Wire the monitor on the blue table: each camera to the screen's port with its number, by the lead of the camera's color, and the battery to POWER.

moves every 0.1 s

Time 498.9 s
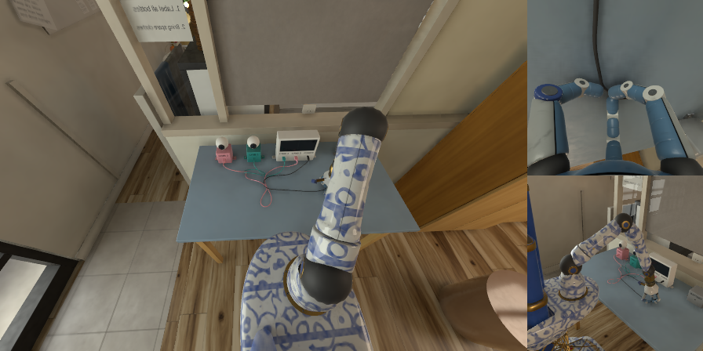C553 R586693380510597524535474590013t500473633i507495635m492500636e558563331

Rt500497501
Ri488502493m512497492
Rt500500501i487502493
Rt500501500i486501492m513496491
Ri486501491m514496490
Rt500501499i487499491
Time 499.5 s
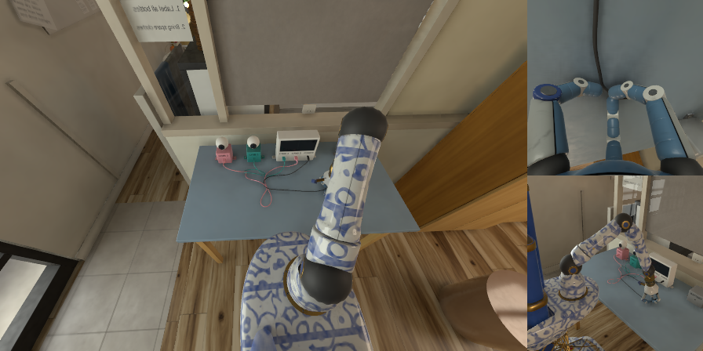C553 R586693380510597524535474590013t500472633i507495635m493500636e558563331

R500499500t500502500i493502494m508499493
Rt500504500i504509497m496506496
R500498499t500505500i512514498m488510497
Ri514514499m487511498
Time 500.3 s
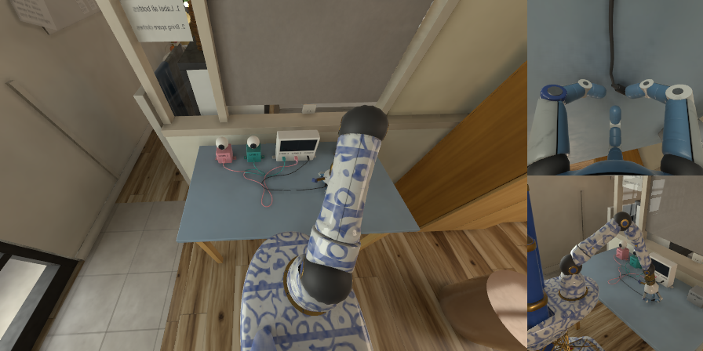C553 R586690380510597524535474590030t500478632i521512632m480512632e557561330

R502483502502500500500
R503480503502500499500
R503483503502500499500
R502489503
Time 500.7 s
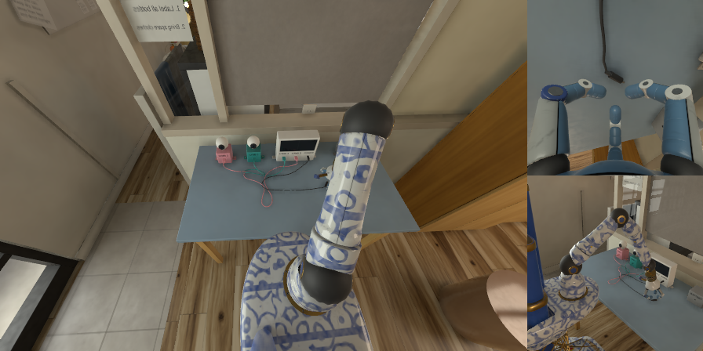C553 R588683381511596527535471589030t500478632i520512632m480512632e555556327

hold
hold
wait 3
Ri493496502m507496502
hold
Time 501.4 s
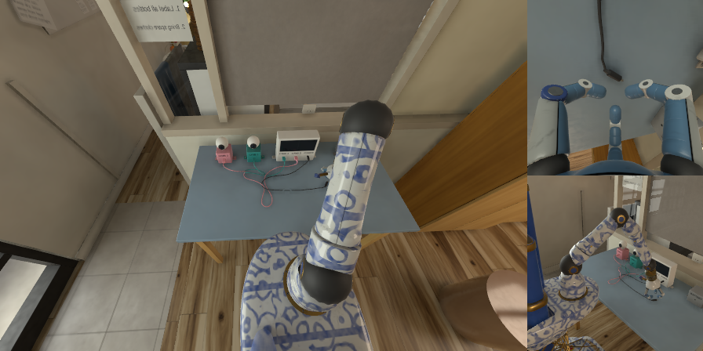C553 R588682381510596527535471589029t500478632i519512632m481511633e555556326

Ri493496502m507495502
Ri493495502m507495502
Ri495497502m504497502
Ri497498503m502499503
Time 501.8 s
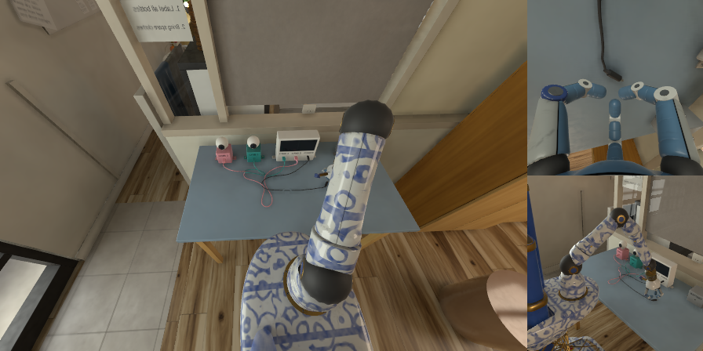C553 R588682381510596527535471589015t500478632i511506636m489506636e555556326

Ri500500504m499501504
Ri502501504m498502504
Ri503502505m497502505
Ri504502504m497502504
Ri504502504m496502504
Ri504503504m496502504
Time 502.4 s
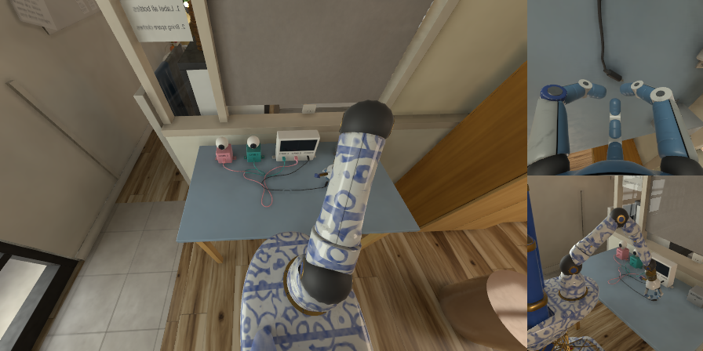C553 R588682381510596527535471589022t500478632i515509643m485509644e555556326

Ri504502504
R499499500 B500499500
R497499500m499501501 B500497500
R496500499 B500495500
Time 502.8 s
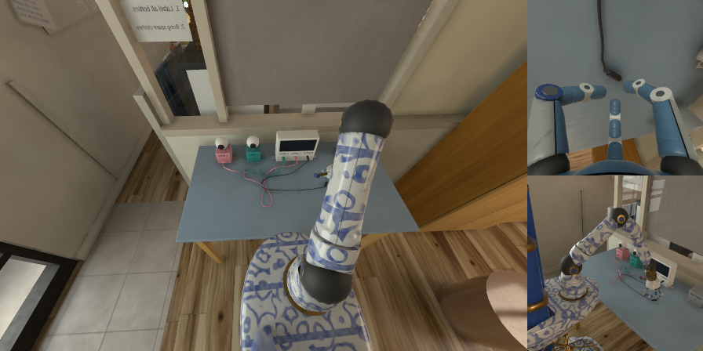C553 R587682381511596527535471589027t500478633i519510647m482510646e554556326

R494500499 B500494500
R491500500 B500492500
R489500500 B500490500
R489500499 B499488500
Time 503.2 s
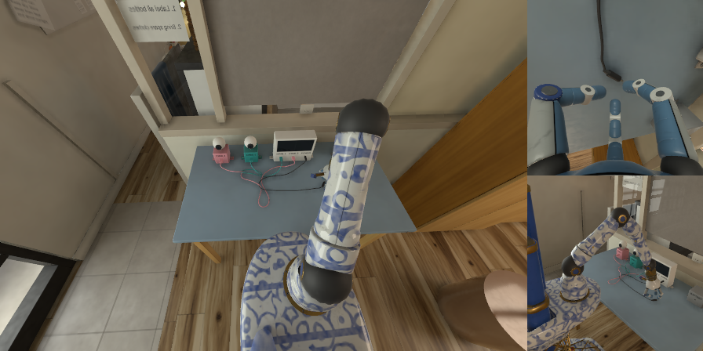C553 R583682381511596527535471589027t500478632i519510647m482511646e552555326

R488499499 B499487500
R486499499 B500486500
R486500499 B500486500
R485500499 B500485501
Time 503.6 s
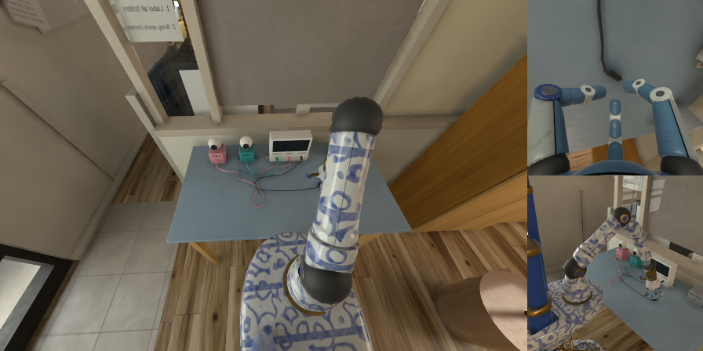C553 R577682381511596527535471589027t500478632i519510647m482511646e548554326

R484500499 B499484501
R484500500 B499484500
R485500499 B500484500
R484500499 B500484500
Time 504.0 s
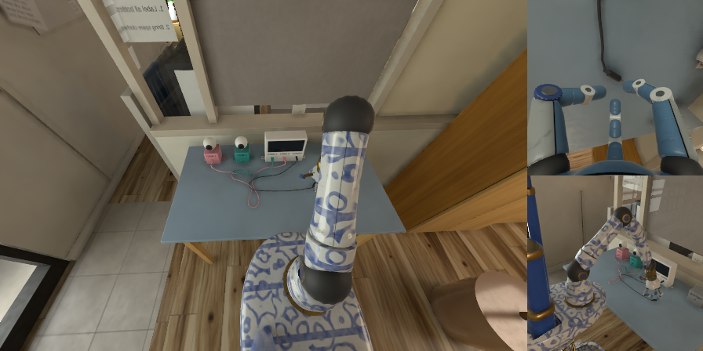C553 R570682380511596527535471589027t500478632i519510647m482511646e543553326

R485500499 B500485500
R486499499 B500486500
R486500499 B499486500
R488500499 B499487500
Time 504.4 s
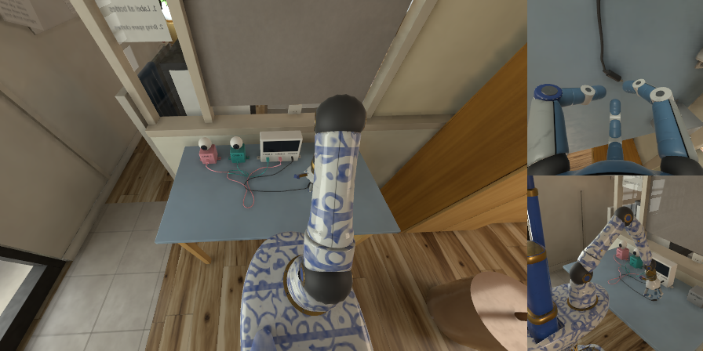C553 R564682380510596527535471589027t500478632i519510647m482511646e539553325

R489500499 B500489500
R490500500 B500491500
R493500499 B500492500
R495499499 B500494500
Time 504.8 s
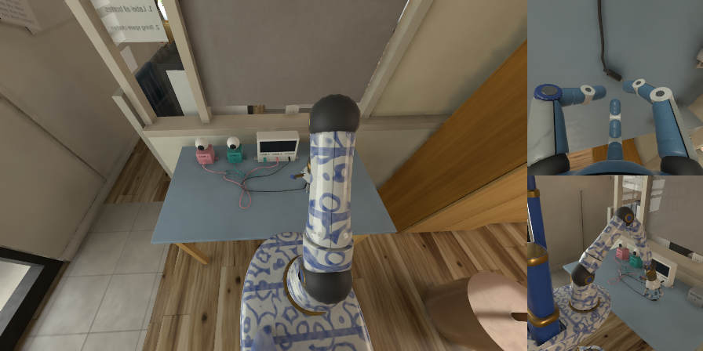C553 R560682380510596527535471589027t500478632i519510647m482511646e536552325

R496500500 B500496500
hold
hold
hold
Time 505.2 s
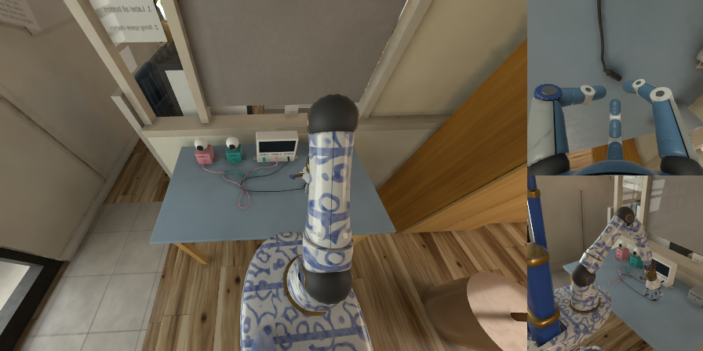C553 R559682379510596527535471589027t500478632i519510647m482511646e536552325

hold
R496504497500504500500
R491509494500507500500
R488515492500509499500
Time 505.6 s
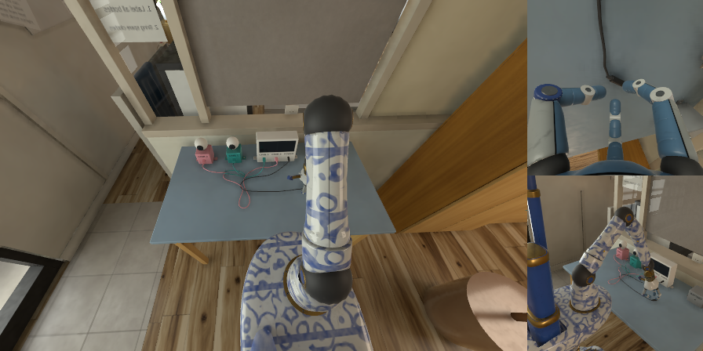C553 R557685378512596526541471586027t500478632i519510647m482511646e534553326

R489518492500509499500
R493515495500505500500
R497510498
R500505499
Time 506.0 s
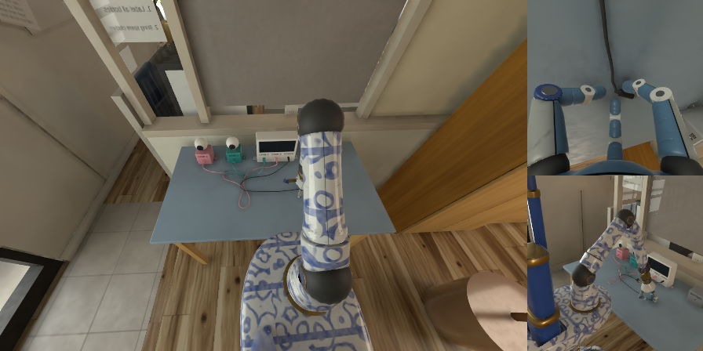C553 R554691376514596525547471584027t500478632i519510647m482511646e532557329

hold
hold
R500500500
hold
R500501500
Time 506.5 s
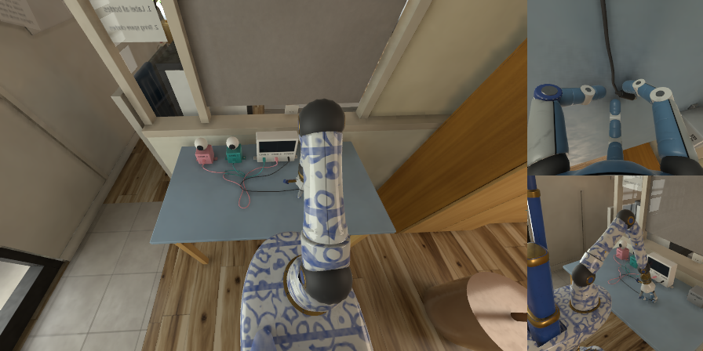C553 R554691376514596526546471584027t500478632i519510647m482511646e533557329

hold
R500501500
R500501500
R501501500
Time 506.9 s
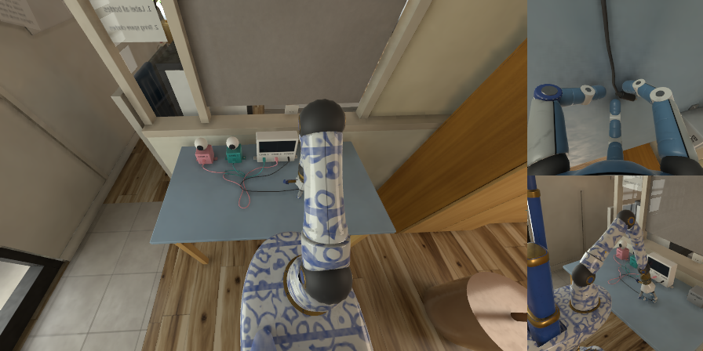C553 R554692376514596526546471584027t500478632i519510647m482511646e533557330

R501501500i499500500
R500500500
Ri498501499
hold
hold
Ri501500500
Ri501500501
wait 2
R500499500
Ri501499500
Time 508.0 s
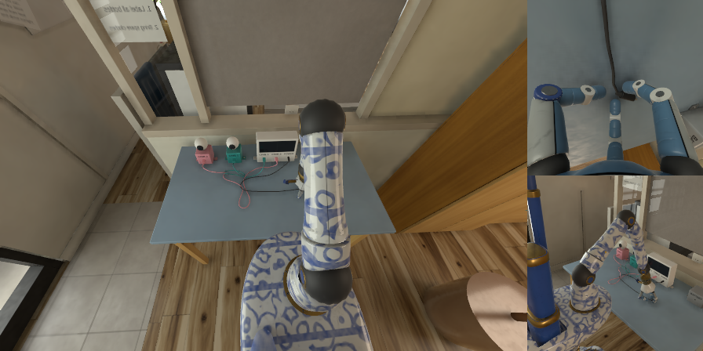C553 R554692376514596526546471584027t500478632i518511647m482511646e533557330

hold
hold
Ri492495500m508495501
hold
Ri491495500m509495500
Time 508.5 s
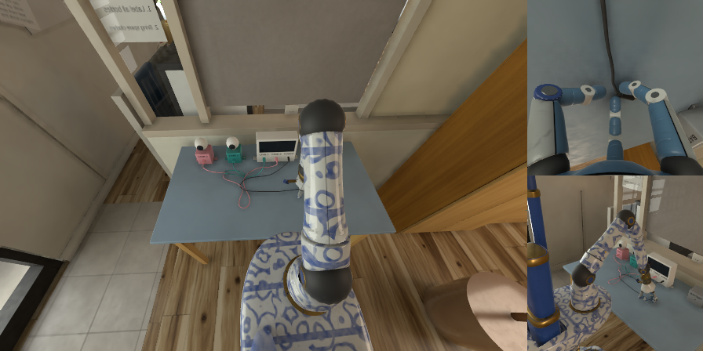C553 R554692376514596526546471584019t500478632i513507647m487508648e533557330

Ri491496499m510494498
Ri495498499m511493496
Ri496498499m511492496
Ri495498498m510492495
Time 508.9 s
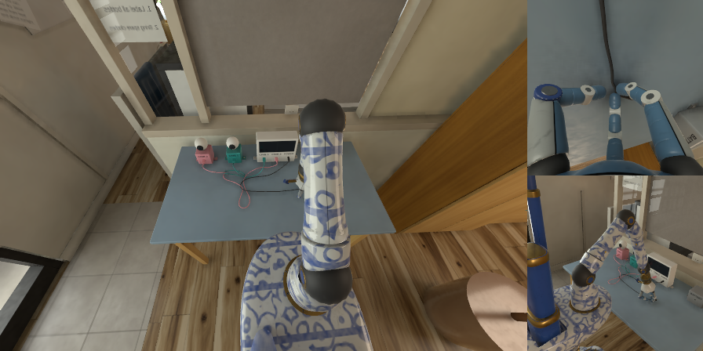C553 R554691376514596526546470584012t500478632i510505648m493504647e533557330

Ri494498497m509494494
Ri492499496m506496495
Ri490500495m502501497
Ri490500495m499506498
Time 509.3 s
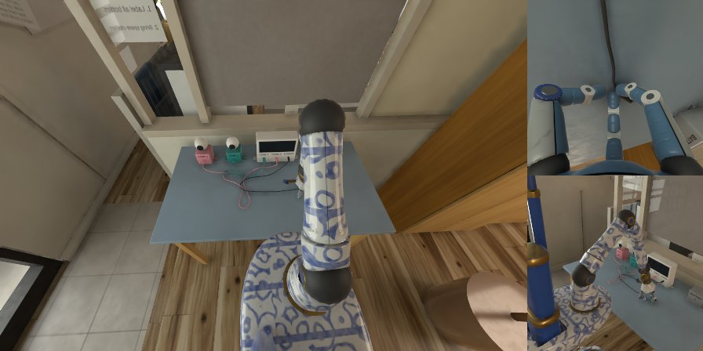C553 R554692376514596526546471584010t500478632i508505646m493501645e533557330

Ri490500495m498509500
Rm498512501
Ri494497497m499512503
Ri498494499m502509503
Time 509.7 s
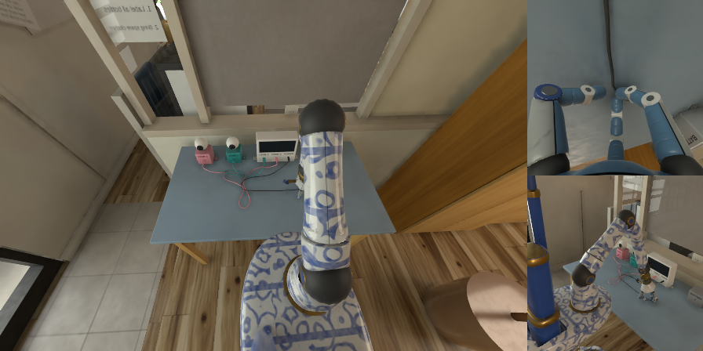C553 R554692376514596526546471584015t500478632i504507645m489512647e533557330

Ri502492500m507500500
Ri507492502m506493500
Rt500501501i505500502m502489498
Rt500500501i506504502m500485497
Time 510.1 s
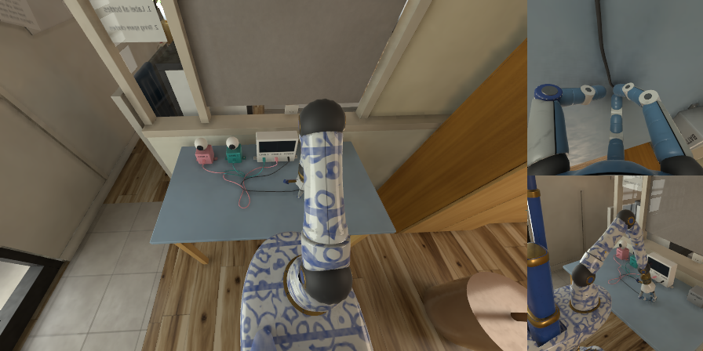C553 R554692376514596526546471584010t500478633i507502646m492506647e533557330

Rt500499500i507508503m499485495
Rt500499500i503504502m499488496
Rt500500499i500501500m499497498
Ri498499500m500507502
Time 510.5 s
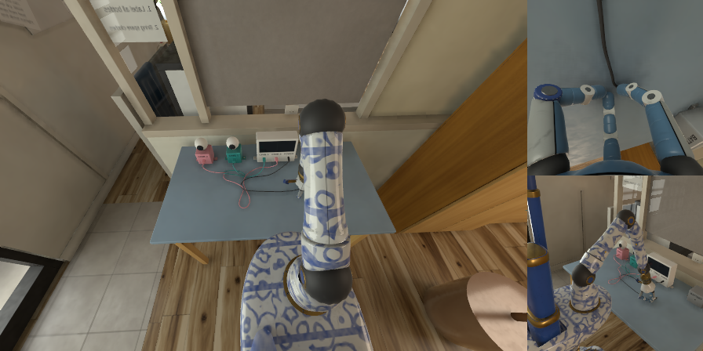C553 R554692376514596526546471584014t500477633i509506647m491494643e533557330

Rt500489505i491494486m509507490
Rt500488503i491494486
Rt500489503
hold
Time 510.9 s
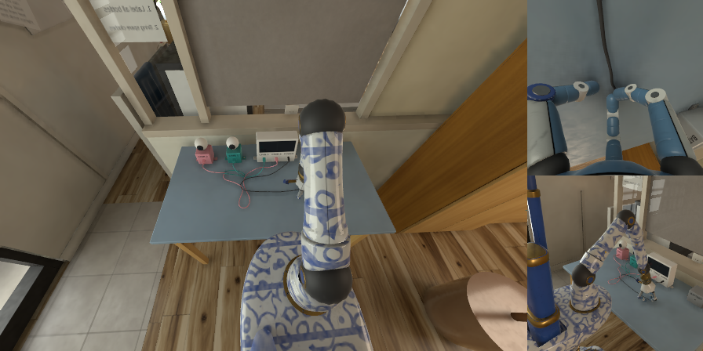C553 R554692376514596525546471584013t500467636i506502637m495498635e533557330

Rt500498500
Rt500500498
Rt500504496m501504497
Rt500505497i495498496
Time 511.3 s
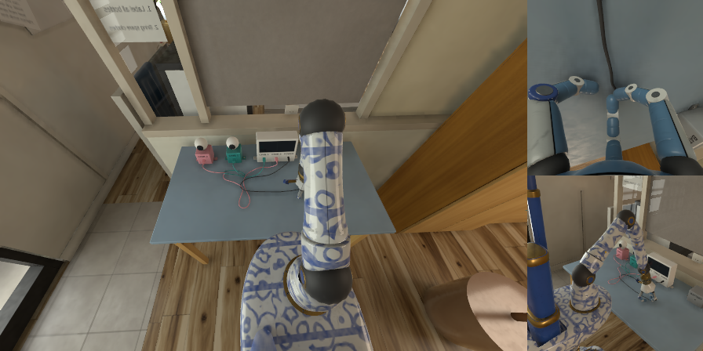C553 R554692376514596525546471584013t500468634i505503636m494499634e533557330

Rm501503498
hold
Rt500501500i497498497
Rm502502499
hold
Rt500497501i499498496m503502498
Rt500499501i496497494m506500496
Rt500499500i500499498m502502500
Rt500502499m501502500
Ri499500499
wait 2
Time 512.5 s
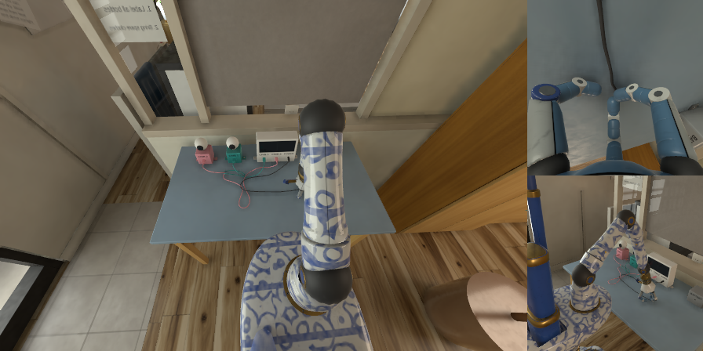C553 R554692376514596526546471584013t500470633i506503633m493501633e533557330

hold
Rt500497502i498499498m501501499
Rt500499501i495498496m505499497
Rt500502500i492496493m508497494
Rt500504498i491496493m508497494
Ri492496493
hold
Ri493498495m507499495
Rm506500495
Ri494499495
Rm506500496
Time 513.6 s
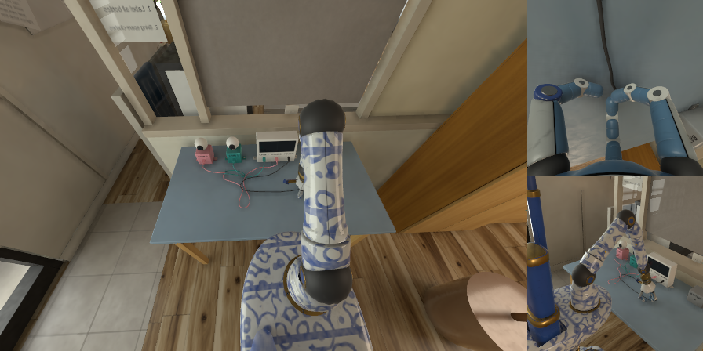C553 R554692376514596526546471584010t500473632i506500630m494498629e533557330

Rm506500496
Ri495499496m505500496
hold
hold
Rm505500497
hold
Ri496499496m504500497
hold
Ri496499497
Ri496499497
Rm503500498
Ri497499497
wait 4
Rm502500498
hold
Ri497500498
hold
hold
R500501500i498500498
hold
hold
hold
R500499500
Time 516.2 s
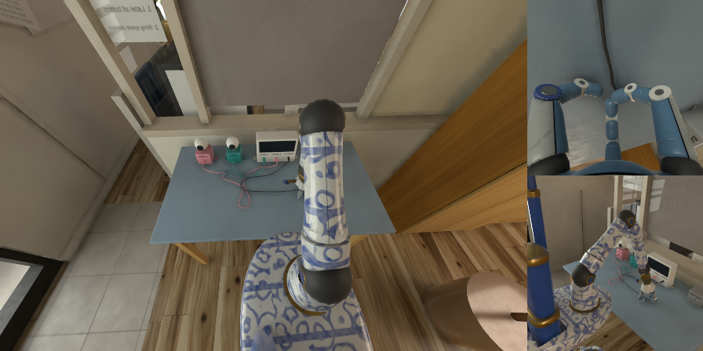C553 R554692376514596526546471584010t500473632i506499628m494498627e533558330

R500498500
R500496500
R500493500
R500491500
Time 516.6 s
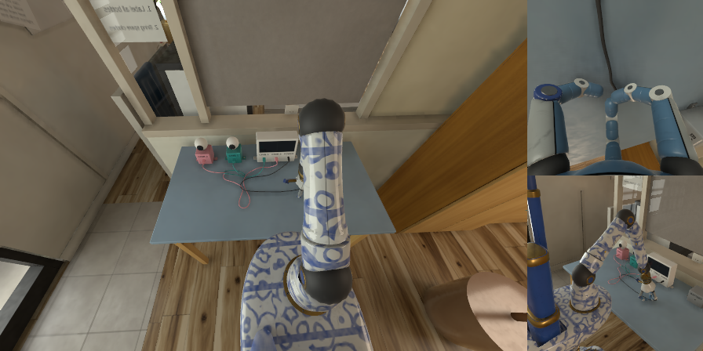C553 R554690376514596526546471584010t500473632i506499628m494498627e532556329

R500489499
R501487500
R500487500
R500489500
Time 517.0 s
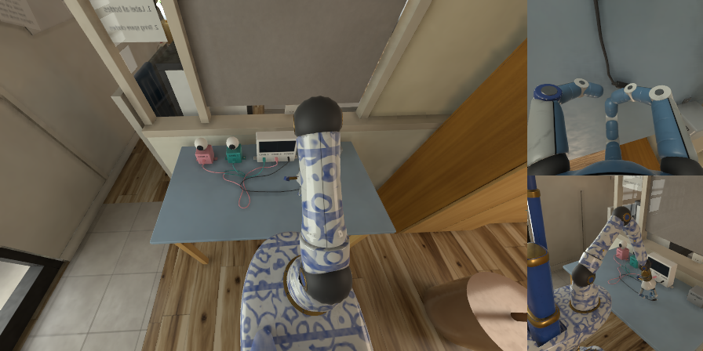C553 R554685376514596526546471584010t500473632i506499628m494498627e529553326

R500492500
R500495500
hold
hold
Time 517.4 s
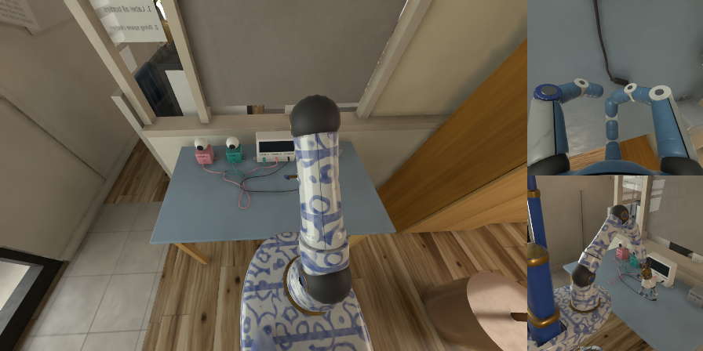C553 R554683376514596526546471584010t500473632i506499628m494498627e527552324

hold
Rm502500499
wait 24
Rm501500499
hold
hold
hold
hold
hold
hold
hold
hold
hold
Rm502501500
hold
hold
hold
Rm502500499
hold
hold
hold
hold
hold
hold
hold
hold
hold
hold
hold
hold
hold
hold
hold
hold
hold
hold
R501499501500499500500i499499499m500499500
R502499502500497500500t500502501i506503502m493503503
R503498503500495500500t500503501i516509504m484508505
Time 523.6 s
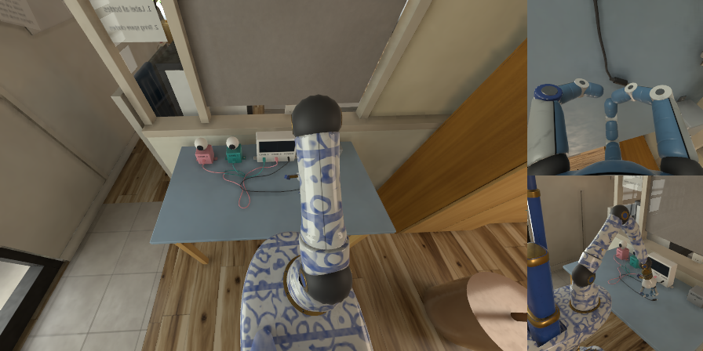C553 R555683376513596526544471585013t500474632i509500629m491499628e528552324

R503498504500493500500t500504501i519512505m482513505
R502498503500494500500i514510503m487511503
R501499502500497500500i506506501m495507501
Ri500502500m500503500
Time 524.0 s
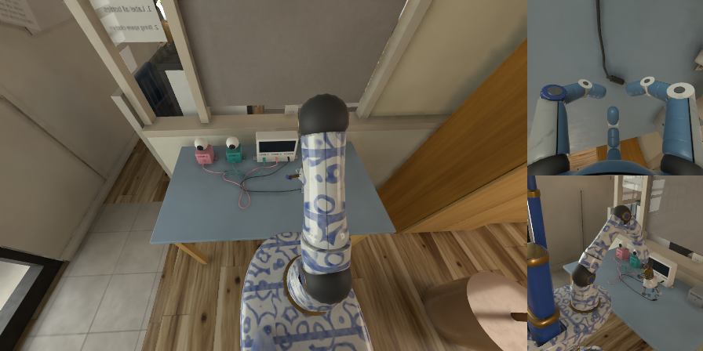C553 R556682378512596527538471588034t500478633i524511633m476510633e531552324

R501500500500499500500
Ri498500500m502500500
Ri498500500m502500500
Ri493497503m507497503
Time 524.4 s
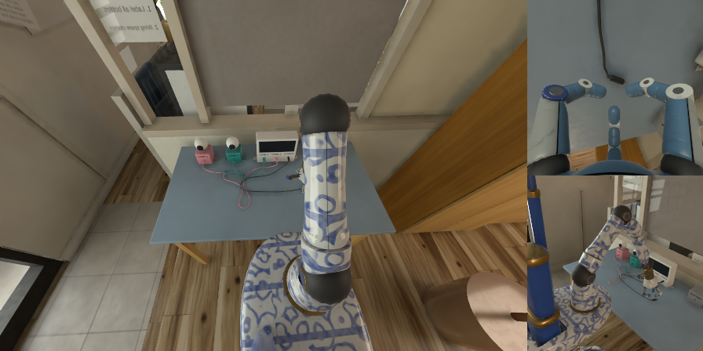C553 R556682378512596527537471588032t500478633i522511633m478511633e532552324

Rm507497503
Ri493497503m507497503
Ri493496502m507497502
Ri493497502m506497502
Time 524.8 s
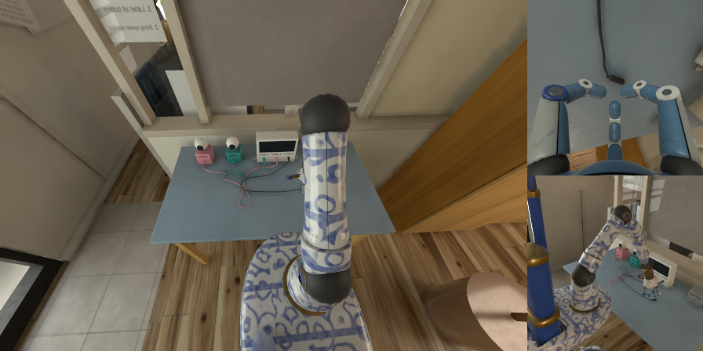C553 R556682378512596527537471588020t500478633i514508637m486508637e532552324

Ri496498503m504498503
Ri499500504m501500504
Ri502501504m498501504
Ri503502505m497502505
Ri504503505m496503505
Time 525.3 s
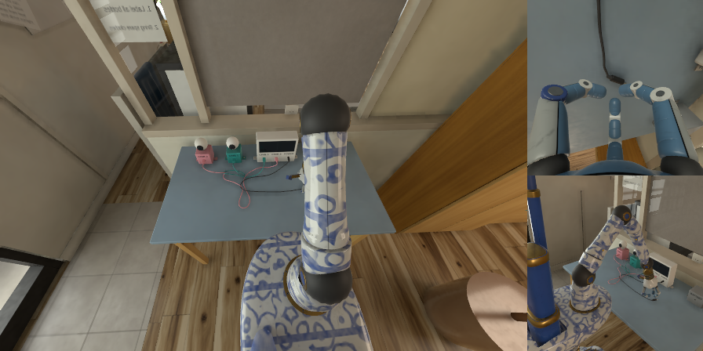C553 R556682378512596527537471588019t500478633i514508642m487507642e532552324

Ri504503504m496503504
Ri503502503m497502503
hold
hold
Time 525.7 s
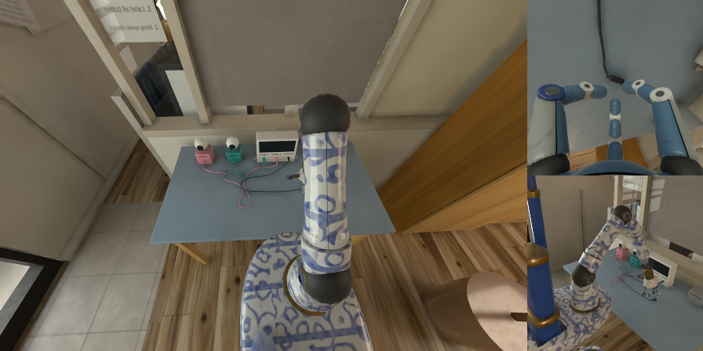C553 R556682378512596527537471588026t500478633i518510646m482510646e532552324

R498505499
R497512497
R497517496
R497519496500501501500
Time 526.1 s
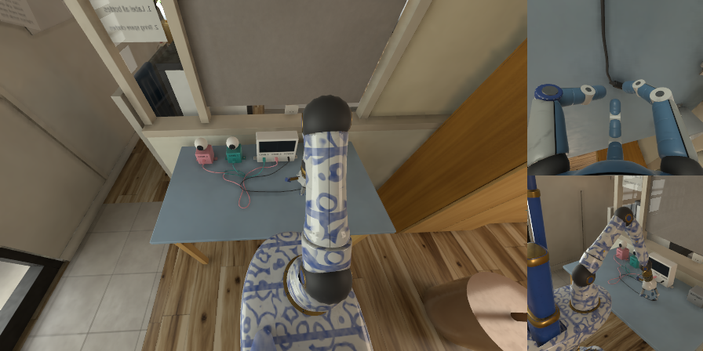C553 R555687377512596527537471588026t500478633i518511647m482510647e534554326

R498515497
R500509498
hold
R500501500
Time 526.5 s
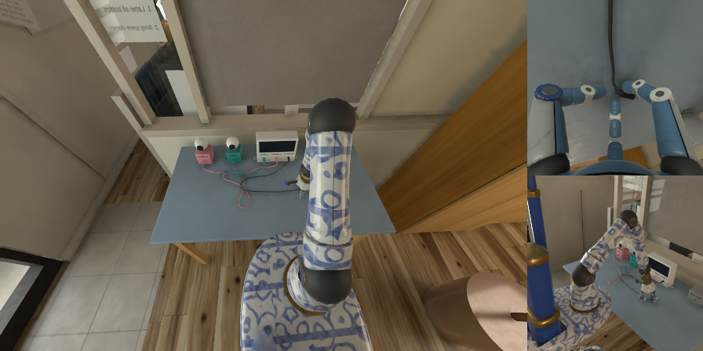C553 R554691376511596527538471588026t500478633i518511647m482510647e538556329

hold
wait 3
R500501500
hold
R500501500
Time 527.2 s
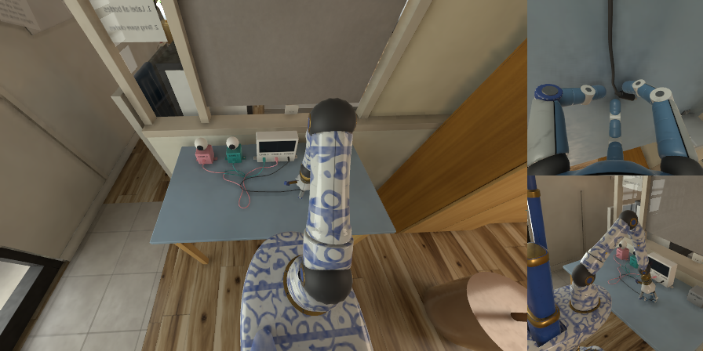C553 R554692376511596527538471588026t500478633i518511647m482510647e538557329

R500501500
R500502500
hold
R500500500
Ri501500500m499500500
hold
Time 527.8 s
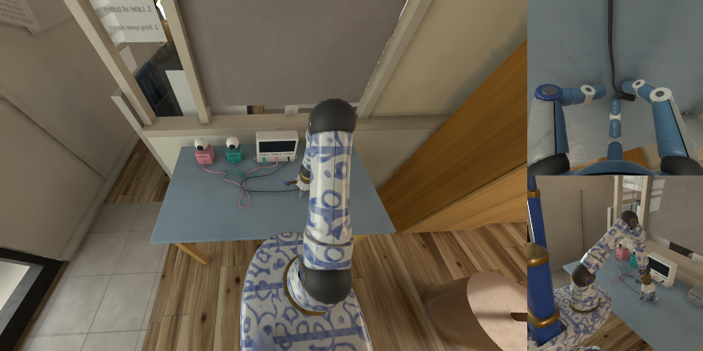C553 R554692376511596527538471588027t500478633i519511647m482510647e538557329

hold
hold
Ri502500501m499500501
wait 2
R500499499i501499501
Ri500499500
R500500500i499500500
Ri498500499m500500499
Ri498501499
Rm501500499
